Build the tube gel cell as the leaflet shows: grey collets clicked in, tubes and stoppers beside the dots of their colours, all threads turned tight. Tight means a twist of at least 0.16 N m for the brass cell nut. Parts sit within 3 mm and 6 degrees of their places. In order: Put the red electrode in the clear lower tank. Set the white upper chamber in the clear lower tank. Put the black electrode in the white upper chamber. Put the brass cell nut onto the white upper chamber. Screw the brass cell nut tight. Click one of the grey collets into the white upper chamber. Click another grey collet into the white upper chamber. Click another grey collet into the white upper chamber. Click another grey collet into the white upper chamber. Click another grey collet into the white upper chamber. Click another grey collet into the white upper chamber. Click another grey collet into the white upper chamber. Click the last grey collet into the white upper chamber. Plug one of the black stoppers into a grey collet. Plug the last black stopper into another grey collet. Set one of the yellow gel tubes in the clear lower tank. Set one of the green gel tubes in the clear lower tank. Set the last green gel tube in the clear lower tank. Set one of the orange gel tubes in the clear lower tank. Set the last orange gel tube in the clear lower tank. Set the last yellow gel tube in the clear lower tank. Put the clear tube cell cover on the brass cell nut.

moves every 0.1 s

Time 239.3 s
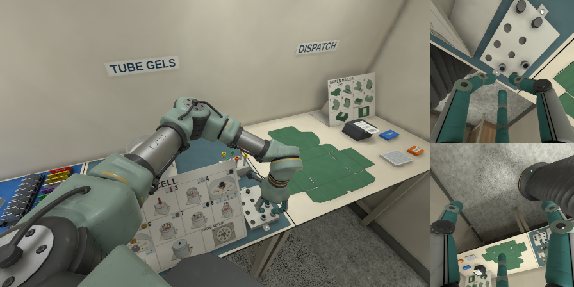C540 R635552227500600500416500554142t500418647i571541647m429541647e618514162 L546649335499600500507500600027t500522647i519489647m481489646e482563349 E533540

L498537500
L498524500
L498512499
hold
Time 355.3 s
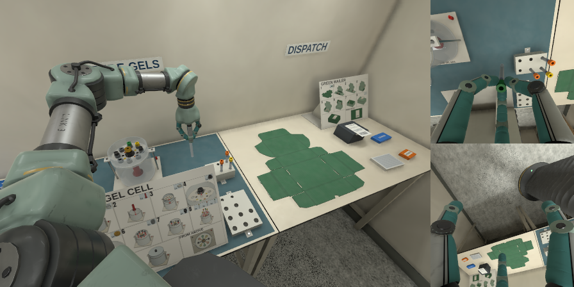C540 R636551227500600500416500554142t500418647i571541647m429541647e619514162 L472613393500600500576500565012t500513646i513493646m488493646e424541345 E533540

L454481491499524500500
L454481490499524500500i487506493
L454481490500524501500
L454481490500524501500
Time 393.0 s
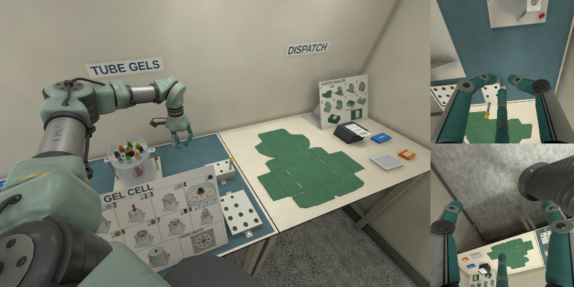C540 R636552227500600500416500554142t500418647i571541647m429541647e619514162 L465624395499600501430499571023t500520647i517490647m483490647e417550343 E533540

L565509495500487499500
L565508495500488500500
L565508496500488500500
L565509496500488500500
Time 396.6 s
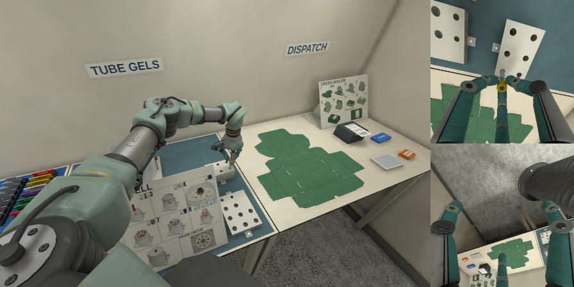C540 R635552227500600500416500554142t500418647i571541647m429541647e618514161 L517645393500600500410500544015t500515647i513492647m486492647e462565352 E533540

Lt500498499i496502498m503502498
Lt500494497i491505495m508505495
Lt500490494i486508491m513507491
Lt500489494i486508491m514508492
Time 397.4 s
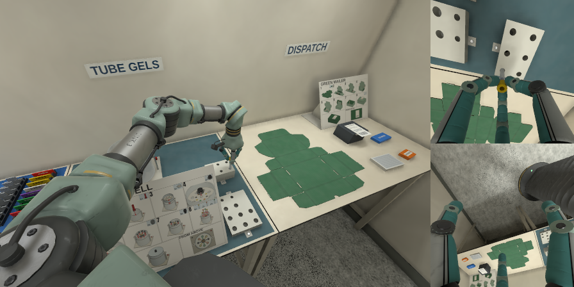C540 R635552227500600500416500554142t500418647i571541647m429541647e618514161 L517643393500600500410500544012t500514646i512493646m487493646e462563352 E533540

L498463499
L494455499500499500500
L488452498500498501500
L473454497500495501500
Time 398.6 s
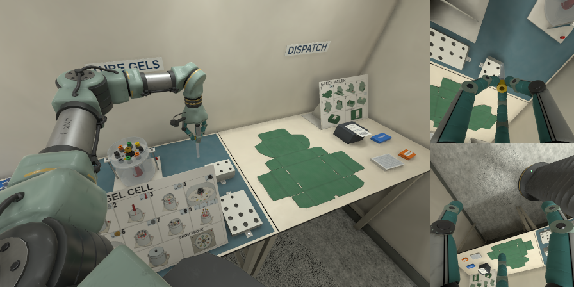C540 R636552227500600500416500554142t500418647i571541647m429541647e619514162 L478610389500600500402500519012t500514646i512493646m488493646e423545345 E533540

L435482493500488500500e454495477
L435481493500488501500
L435481493500488501500
L435481493499488501500
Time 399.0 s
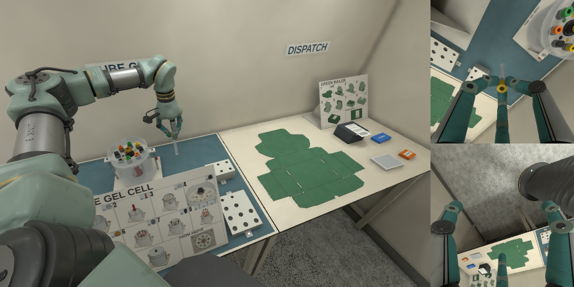C540 R636552227500600500416500554142t500418647i571541647m429541647e619514162 L456604387500600501400500504012t500514646i512493646m488493646e406544337 E533540

L436482493499488500500
L436482493500488500500
L436482493500487500500
L435482493500487501500
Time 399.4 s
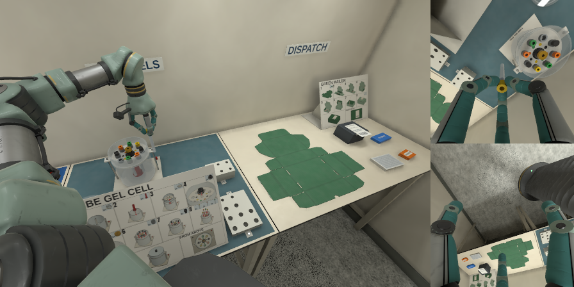C540 R636552227500600500416500554142t500418647i571541647m429541647e619514162 L434599385500600500401500490012t500514646i512493646m488493646e394546327 E533540

L435483493500487501500
L435487493500488501500
L437492493500488500500
L445501494500490500500
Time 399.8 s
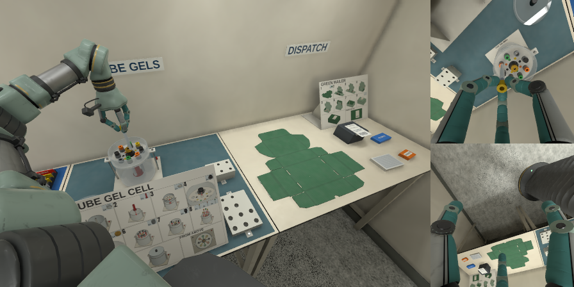C540 R636552227500600500416500554142t500418647i571541647m429541647e619514162 L412594383500600500403500475012t500514646i512493646m488493646e386551319 E533540

L456508495500492501500
L472513496500495501500
L486513497500497501500
L496508498
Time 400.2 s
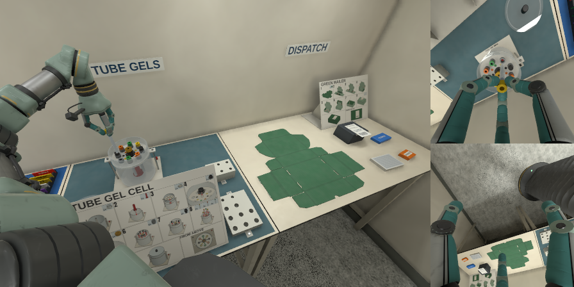C540 R636552227500600500416500554142t500418647i571541647m429541647e620514162 L400598382500600500405500468012t500514646i512493646m488493646e383555315 E533540

hold
hold
hold
hold
hold
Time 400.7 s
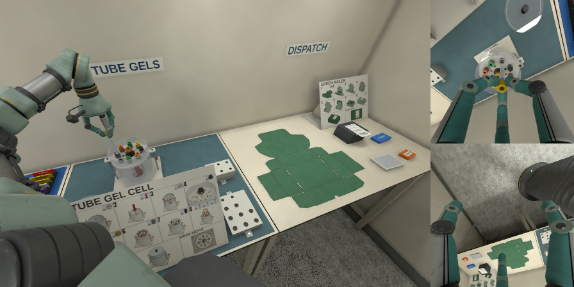C540 R636552227500600500416500554142t500418647i571541647m429541647e619514162 L400599382499600500405500467012t500514646i512493646m488493646e383555315 E533540

hold
hold
L501498498
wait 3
L499503498
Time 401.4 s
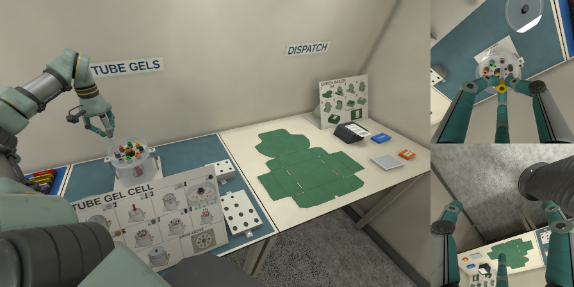C540 R636552227500600500416500554142t500418647i571541647m429541647e619514162 L400599382499600500405500467012t500514646i512493646m488493646e383555315 E533540

L499509498m514506492
L499516499
L499519499500500499500
L500517499
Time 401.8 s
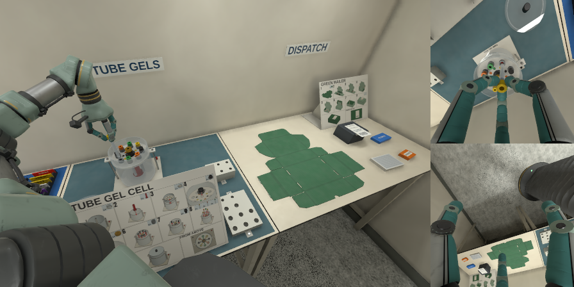C540 R636552227500600500416500554142t500418647i571541647m429541647e619514162 L400605382500600500405500467012t500514646i512493646m488493646e383556315 E533540

L500513499
L500509499
L500506498
L500503498
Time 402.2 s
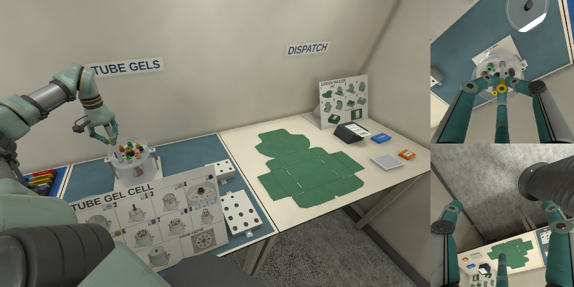C540 R636552227500600500416500554142t500418647i571541647m429541647e619514162 L400609382500600500405500467012t500514646i512493646m488493646e382557314 E533540

hold
hold
hold
L500504499
L499511499
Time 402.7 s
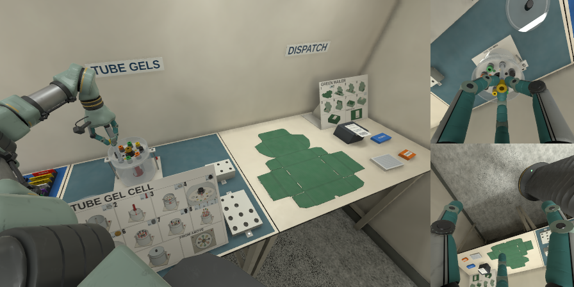C540 R636552227500600500416500554142t500418647i571541647m429541647e619514162 L400610382501600500405500467012t500514646i512493646m488492646e382557314 E533540

L499524499
L499533499
L499538499i485506492m513507493
L500537499
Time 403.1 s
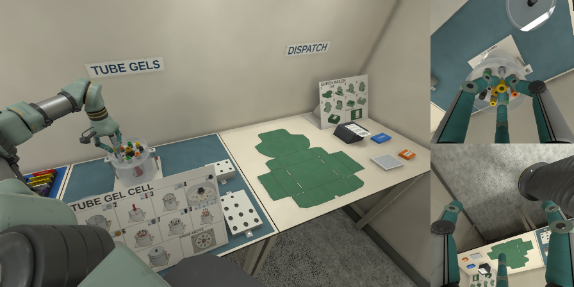C540 R636552227500600500416500554142t500418647i571541647m429541647e619514162 L400621382500600500405500467012t500514646i512493646m488493646e382558314 E533540

L500529498
L500521498
L500513498
L500509499
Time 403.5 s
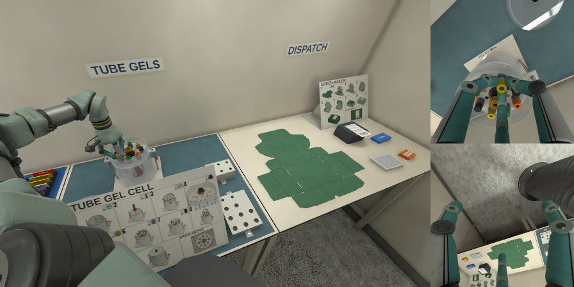C540 R636552227500600500416500554142t500418647i571541647m429541647e619514162 L400629382500600500405500467012t500513646i512493646m488493646e383558314 E533540

hold
L500501499
hold
hold
Lt500495498i493504497m507504497
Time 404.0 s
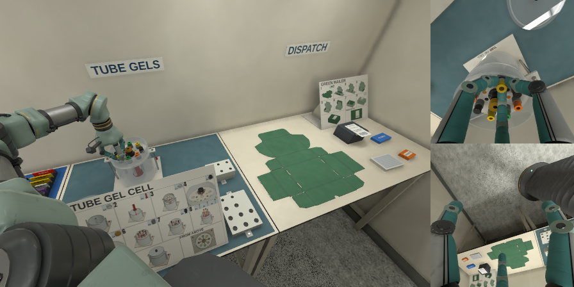C540 R636552227500600500416500554142t500418647i571541647m429541647e619514162 L400630382500600500405500467012t500513646i512493646m488493646e383558315 E533540

Lt500501500i499500500m501500500
Lt500502500i501499500m499499500
Lt500503500i502499500m498499500
Lt500503500i502499499m497498499
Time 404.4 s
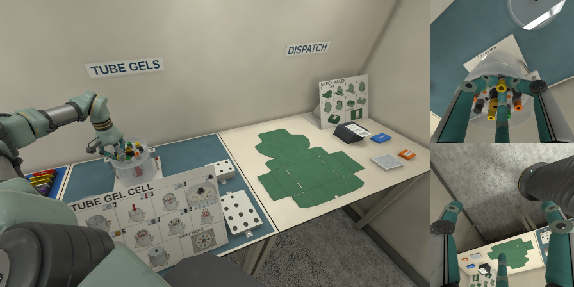C540 R636552227500600500416500554142t500418647i571541647m429541647e619514162 L400630382500600500405500467016t500515646i514491647m486492647e383558315 E533540

Lt500503500i502499499
Lt500503500
Lt500504501m497498501
Lm497497501
Lt500504501
L499498498t500504501m497496501
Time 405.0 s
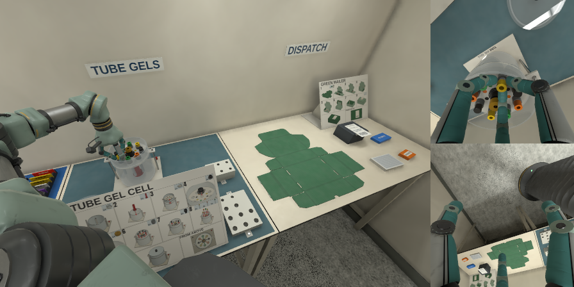C540 R636552227500600500416500554142t500418647i571541647m429541647e619514162 L400630382500600500405500467018t500516645i516490646m485492645e383558315 E533540

Lt500505501
L499496498t500505502m497496502
L499494499t500505502
L499488499
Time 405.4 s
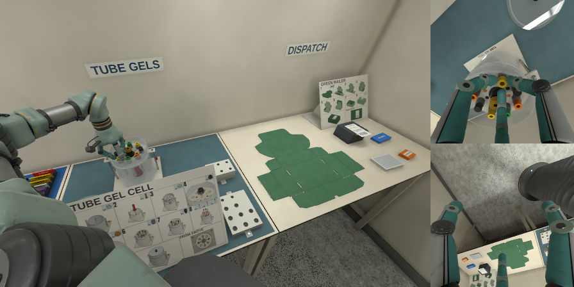C540 R636552227500600500416500554142t500418647i571541647m429541647e619514162 L400629382500600500405500467023t500519646i516490646m482489647e383558314 E533540

L499480499m501501500
L497476494t500513501i508495500m494497499
L491476486t500509500m494498499
L480484473t500505500
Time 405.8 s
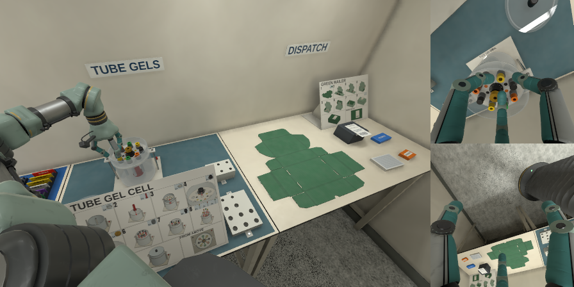C540 R636552227500600500416500554142t500418647i571541647m429541647e619514162 L399623380500600500405500467036t500529647i521487646m479487646e381559312 E533540

L470492461m497499500
L462501451t500499500
L459506447i501500500
L458512447e481519448
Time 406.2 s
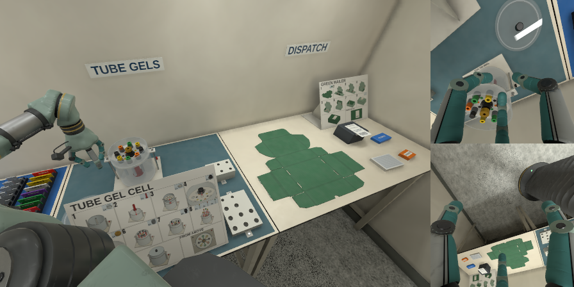C540 R636552227500600500416500554142t500418647i571541647m429541647e619514162 L386622364501600500405501467040t500529647i524486646m476486646e373565297 E533540

L460517448e485519449
L463526452
L467535456
L472545464
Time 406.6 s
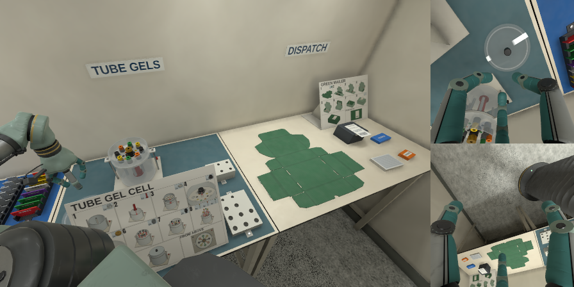C540 R636552228500600500416500554142t500418647i571541647m429541647e620514163 L373632348500600500405500467040t500529647i524486646m476486646e369571280 E533540

L479554473e501525475
L486556483e505530486
L493553490
L497542496
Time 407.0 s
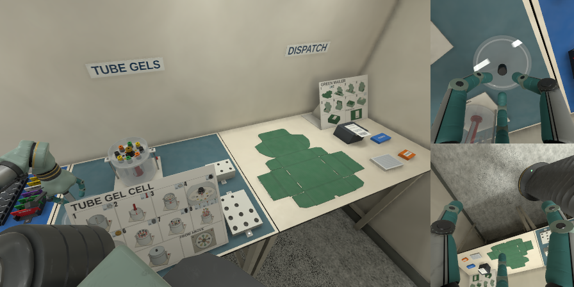C540 R636552228500600500416500554142t500418647i571541647m429541647e620514163 L369651342501600500405500467040t500529647i524486646m476486646e370580273 E533540

L500530498
L500517499
hold
hold
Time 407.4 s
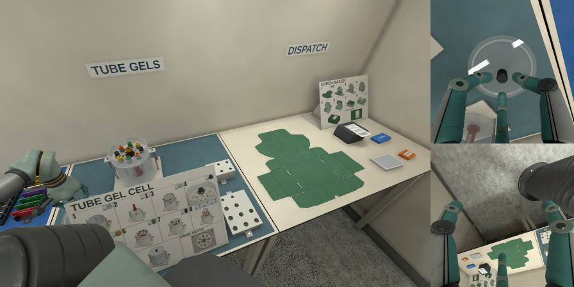C540 R636552228500600500416500554142t500418647i571541647m429541647e620514163 L368658342500600500405500467040t500529647i524486646m476486646e371584274 E533540

L500499498
hold
L500499499
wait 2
L500499500
hold
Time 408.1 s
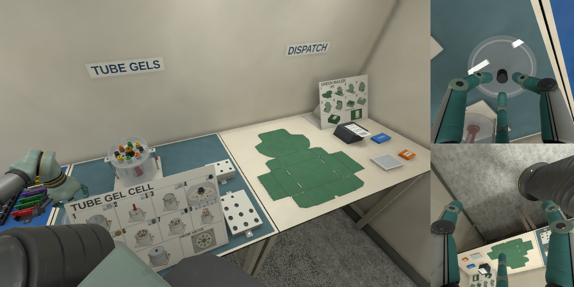C540 R636552228500600500416500554142t500418647i571541647m429541647e620514163 L369658342500600500405500467040t500529647i524486646m476486646e371584274 E533540

hold
hold
L499503499t500497499i498501500m501501500
L500509499t500494498i494504498m506503498
L500516499t500498500i499501500m501501500
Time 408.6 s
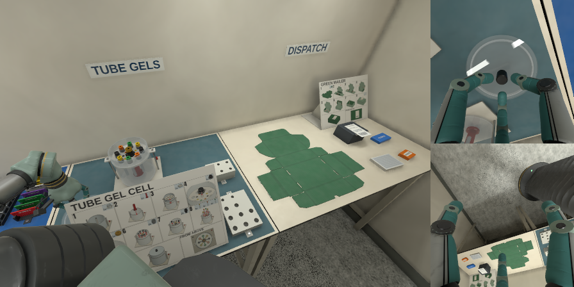C540 R636552228500600500416500554142t500418647i571541647m429541647e620514163 L368660342500600500405500467033t500525646i521488645m479488645e372585274 E533540

L500519499t500494498i493504497m507504497
L500518500t500502501i502499501m498499501
L500514499t500502501
hold
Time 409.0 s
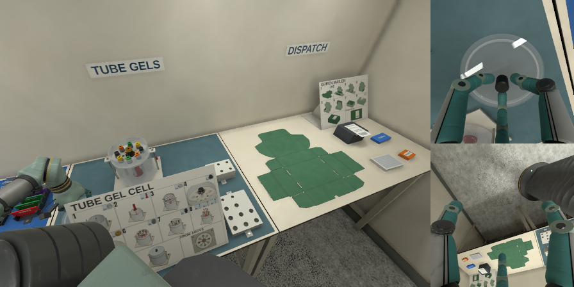C540 R636552228500600500416500554142t500418647i571541647m429541647e620514163 L369666342500600500405500467034t500525646i521488646m478488646e373588275 E533540

L500503499
hold
L500499499t500495500i497502500m503502500
Lm504502500
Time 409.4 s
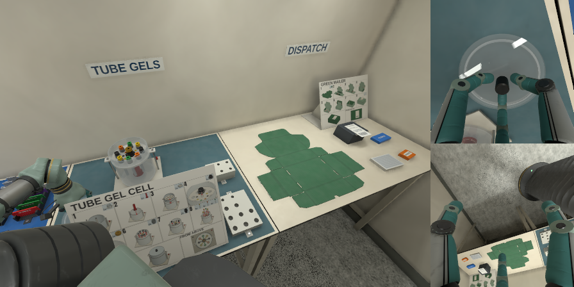C540 R636552228500600500416500554142t500418647i571541647m429541647e620514163 L369667342500600500405500467032t500523647i521488646m479488646e373588275 E533540

Lt500495500i496502500
Lt500495500i496502500m504502500
Lt500495500i496502500m504502500
Lt500495500i496502500m504502500
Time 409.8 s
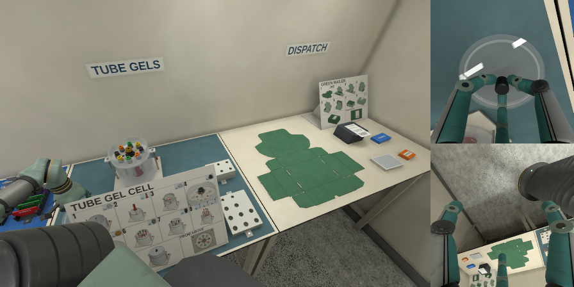C540 R636552228500600500416500554142t500418647i571541647m429541647e620514163 L369667342500600500405500467022t500518647i517490646m483490646e373588275 E533540

Lt500500499i496502500m504502500
Lt500498499i499501500m501501500
Lt500491496i491506495m509506495
Lt500483492i482511489m518511489
Lt500479489i477514484m523513484
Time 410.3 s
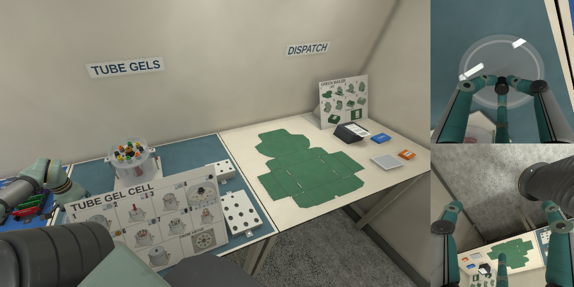C540 R636552228500600500416500554142t500418647i571541647m429541647e620514163 L369667342500600500405500467018t500516646i515491646m485491646e373588275 E533540

hold
Lt500481490i478514485
Lm522513486
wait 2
L500492499
L500484499e498495498
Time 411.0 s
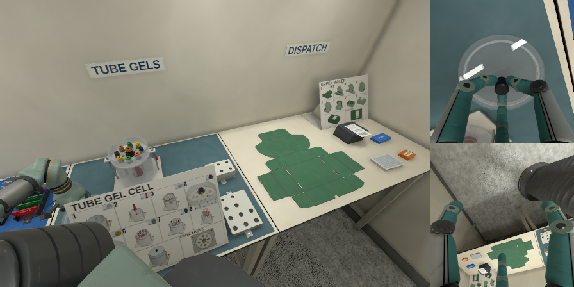C540 R636552228500600500416500554142t500418647i571541647m429541647e620514163 L369666342500600500405500467018t500516646i515491646m485491646e373588275 E533540

L500471499e495488497
L500459499e493481496
L500447499e490472496
L501438500e490468498
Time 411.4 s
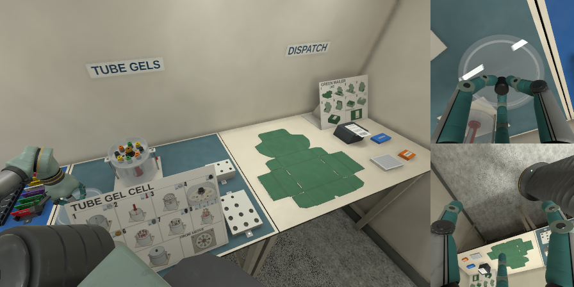C540 R636552228500600500416500554142t500418647i571541647m429541647e620514163 L368652342500600500406500467018t500516646i515491646m485491646e371583273 E533540

L504434504e492469503
L508434509
L514437518
L520443525
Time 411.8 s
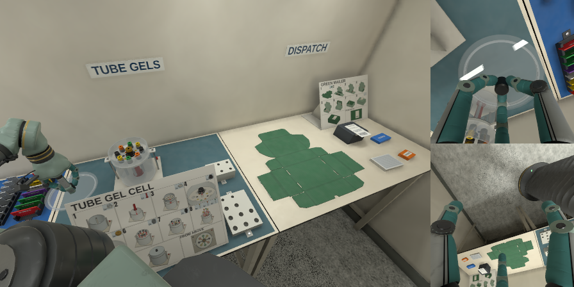C540 R636552228500600500416500554142t500418647i571541647m429541647e620514163 L371630347500600500405500467018t500516646i515491646m485491646e368572275 E533540

L527453535
L532463542e510484548
L536474547
L537482550
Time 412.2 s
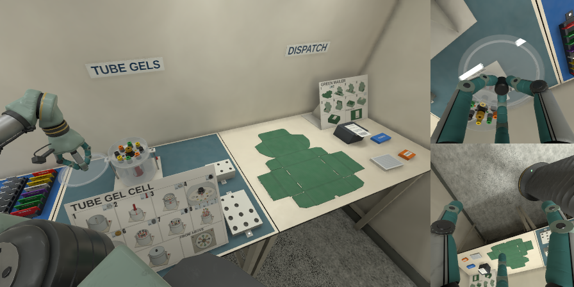C540 R636552228500600500416500554142t500418647i571541647m429541647e620514163 L382618361500600500405500468018t500516646i515491646m485491646e371565290 E533540

L538489551
L539492552
L539495552
L539497551
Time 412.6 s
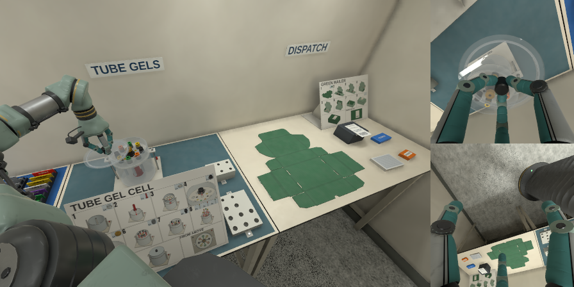C540 R636552227500600500416500554142t500418647i571541647m429541647e620514162 L395616379500600499405500467018t500516646i515491646m485491646e379559309 E533540

L535501545
L529504537
L520507525
L512508514
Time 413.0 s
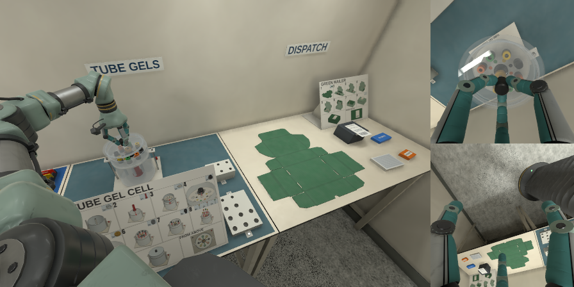C540 R636552227500600500416500554142t500418647i571541647m429541647e619514162 L404618392500600499405500467018t500516646i515491646m485491646e389554323 E533540

L505505505
hold
hold
hold
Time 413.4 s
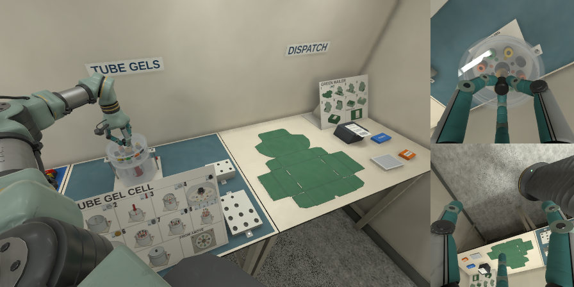C540 R636552227500600500416500554142t500418647i571541647m429541647e619514162 L405620393500600500405500467018t500516646i515491646m485491646e391554325 E533540

hold
L500498499
hold
L500500498500500501500
L499503498499500501500
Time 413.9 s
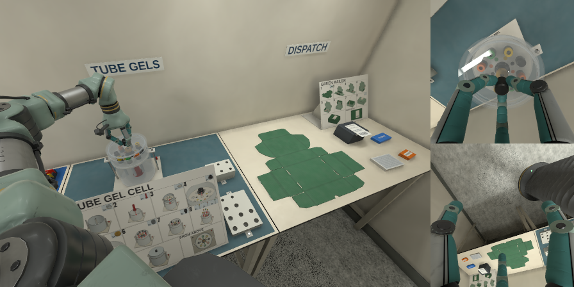C540 R636552227500600500416500554142t500418647i571541647m429541647e619514162 L405620393500600500405500467018t500516646i515491646m485491646e391554324 E533540

L499506498499503502500
L499508498499508501500
L500507499500511501500
L500506498500511500500
